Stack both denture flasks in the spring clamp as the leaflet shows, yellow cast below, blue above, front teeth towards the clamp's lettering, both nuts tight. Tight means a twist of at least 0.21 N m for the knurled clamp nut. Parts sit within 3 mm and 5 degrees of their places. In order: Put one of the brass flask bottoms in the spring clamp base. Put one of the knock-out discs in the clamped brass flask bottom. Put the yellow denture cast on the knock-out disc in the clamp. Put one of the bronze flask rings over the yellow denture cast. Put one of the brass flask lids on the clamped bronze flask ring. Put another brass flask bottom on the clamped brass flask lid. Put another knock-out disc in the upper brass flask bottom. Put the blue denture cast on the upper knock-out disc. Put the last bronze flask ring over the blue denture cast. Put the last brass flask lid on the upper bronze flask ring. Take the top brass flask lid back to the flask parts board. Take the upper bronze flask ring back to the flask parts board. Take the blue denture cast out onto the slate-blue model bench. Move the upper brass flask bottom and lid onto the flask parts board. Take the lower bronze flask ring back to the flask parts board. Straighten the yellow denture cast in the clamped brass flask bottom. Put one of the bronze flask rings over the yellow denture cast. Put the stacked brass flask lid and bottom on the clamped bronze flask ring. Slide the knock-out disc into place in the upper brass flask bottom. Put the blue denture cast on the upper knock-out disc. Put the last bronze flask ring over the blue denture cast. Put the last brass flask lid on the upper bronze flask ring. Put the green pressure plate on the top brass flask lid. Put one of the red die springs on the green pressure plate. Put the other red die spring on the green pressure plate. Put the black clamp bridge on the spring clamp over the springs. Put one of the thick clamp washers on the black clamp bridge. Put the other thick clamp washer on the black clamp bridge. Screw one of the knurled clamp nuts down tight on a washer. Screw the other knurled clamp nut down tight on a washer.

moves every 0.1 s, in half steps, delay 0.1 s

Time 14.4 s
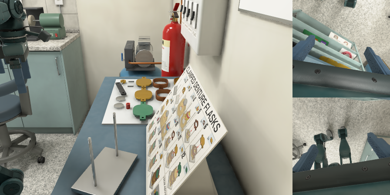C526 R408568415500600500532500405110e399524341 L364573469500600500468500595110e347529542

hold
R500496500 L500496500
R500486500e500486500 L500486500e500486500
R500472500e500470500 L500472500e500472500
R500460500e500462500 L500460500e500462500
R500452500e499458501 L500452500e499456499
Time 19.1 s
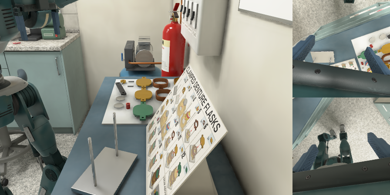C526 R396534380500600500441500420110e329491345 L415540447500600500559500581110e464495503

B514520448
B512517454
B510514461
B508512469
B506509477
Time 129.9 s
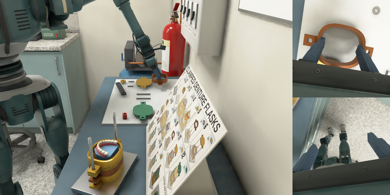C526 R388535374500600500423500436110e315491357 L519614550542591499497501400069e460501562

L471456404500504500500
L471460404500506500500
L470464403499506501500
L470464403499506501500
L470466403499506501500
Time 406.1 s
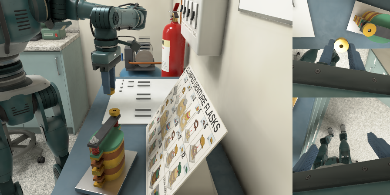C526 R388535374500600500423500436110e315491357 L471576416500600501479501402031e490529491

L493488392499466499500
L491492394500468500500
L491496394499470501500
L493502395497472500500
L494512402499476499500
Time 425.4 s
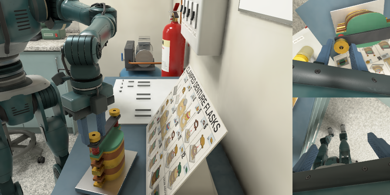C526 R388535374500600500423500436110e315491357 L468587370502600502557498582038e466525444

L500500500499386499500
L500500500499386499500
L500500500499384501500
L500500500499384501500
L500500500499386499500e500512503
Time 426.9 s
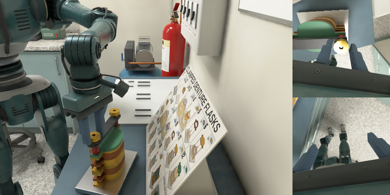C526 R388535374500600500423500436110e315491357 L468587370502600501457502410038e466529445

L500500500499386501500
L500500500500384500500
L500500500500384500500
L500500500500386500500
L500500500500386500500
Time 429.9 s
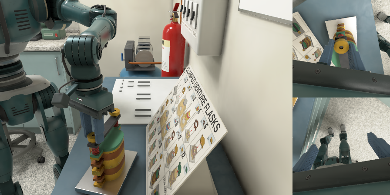C526 R388535374500600500423500436110e315491357 L468587370502600502428500570031e466527444

L499500499500616500500
L499500499500616500500
L499500499500614500500
L500500500500614500500
L500500500501614499500
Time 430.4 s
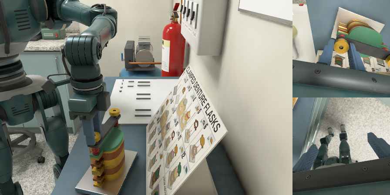C526 R388535374500600500423500436110e315491357 L468587370502600501530498596031e466526445

L500500500501614499500
L500500500501614499500
L500500500501606499500
L500500500501566499500
L500500500501524499500
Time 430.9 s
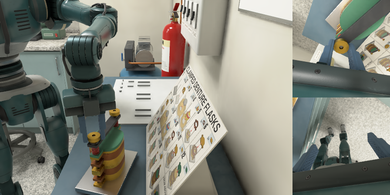C526 R388535374500600500423500436110e315491357 L468587370502600500597498525031e466526445

hold
hold
L500500500501492499510
L500500500501476499507
L500500500501440499500
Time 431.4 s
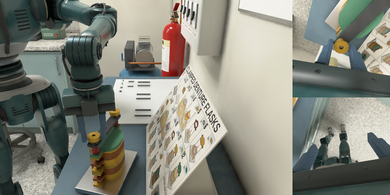C526 R388535374500600500423500436110e315491357 L468587370502600501597498525040e466525445

L500500500500404500500
L500500500499390499500
L501500501499386499500
L501500501499386501500
L500500500499386501500
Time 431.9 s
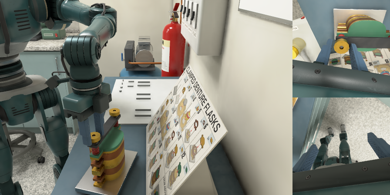C526 R388535374500600500423500436110e315491357 L468587370503600501537498593038e466526444

L500500500500386500500
L500500500500386500500
L500500500497386500500
L500500500497386500500
L500500500500384500500
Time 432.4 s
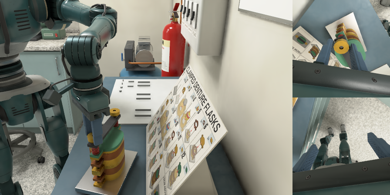C526 R388535374500600500423500436110e315491357 L468587370502600501434501576038e466526445

L500500500500384500500e497510500
L499500499500386500500
L500502500500386500500
L500500500499386499500
L500500500497386500500
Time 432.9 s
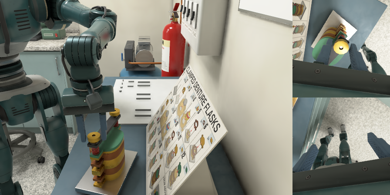C526 R388535374500600500423500436110e315491357 L468587370502600502403503475038e465528444

L500500500499386501500
L501500501500386500500
L500500500500386500500
L500500500500386500500
L500500500500386500500
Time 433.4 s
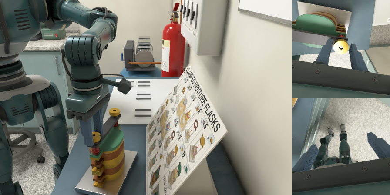C526 R388535374500600500423500436110e315491357 L468587370502600501478502403038e466529445

L500500500500386500500
L500500500499386499500
L500500500499386499500
L500500500499386501500
L500500500499394501500
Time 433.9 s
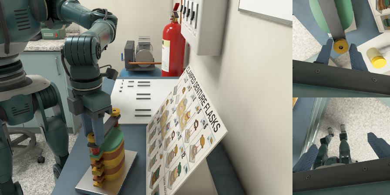C526 R388535374500600500423500436110e315491357 L468587370503600501576499436038e465530445

L500500500500434500500
L500500500500478500500
hold
L500500500500500500500
hold
L500500500500502500462
L500500500500508500500
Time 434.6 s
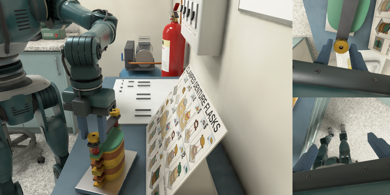C526 R388535374500600500423500436110e315491357 L468587370502600501596498471038e465530445

L500500500500522500500
L500500500500558500500
L500500500500594500500
L500500500500610500500
L500500500501612499500
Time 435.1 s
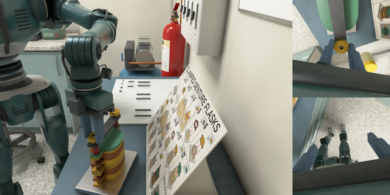C526 R388535374500600500423500436110e315491357 L468587370502600501575499434031e466530445

L501500499501612499500
L501500499501614499500
L501500499501614499500
L501500499501612499500
L501500499501612499500
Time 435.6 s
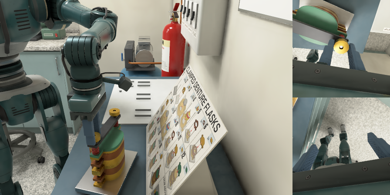C526 R388534374500600500423500436110e315491357 L468587370502600501476501403031e466529445

L501500499501614499500
L501500499501614499500
L501500499501612499500
L501500499501612499500
L501500499501614499500
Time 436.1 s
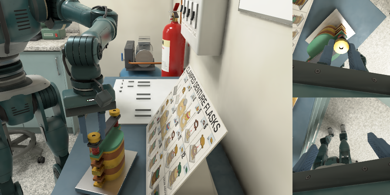C526 R388534374500600500423500436110e315491357 L468587370501600501403502475031e466528445

L500500500501616499500
L500500500500614500500
L500500500500616500500
L500500500500618500500
L500500500500616500500
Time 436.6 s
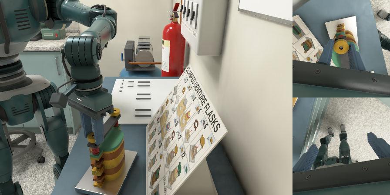C526 R388534374500600500423500436110e315491357 L468587370502600501432500574032e466527444

L500500500501616499500
L500500500501616499500
L500500500500616500500
L500500500501616501500
L500500500503616500500
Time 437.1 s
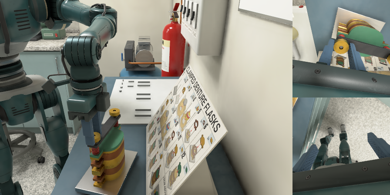C526 R388535374500600500423500436110e315491357 L468587370502600501534499594031e466526445

L499500501501616499500
L500500500500608500500
L500500500500566500500
L500502500501526499500
hold
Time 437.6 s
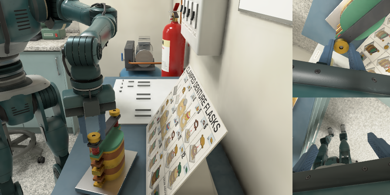C526 R388535374500600500423500436110e315491357 L468587370502600501595498530031e466525445

hold
hold
hold
L500502500500508500500
L500502500500516500500
L500500500500520500500
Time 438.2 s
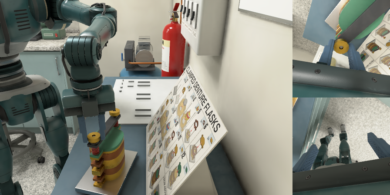C526 R388535374500600500423500436110e315491357 L468587370502600501597498524031e466525444

L500500500500520500500
L500500500500514500500
hold
hold
L500500500500492500510
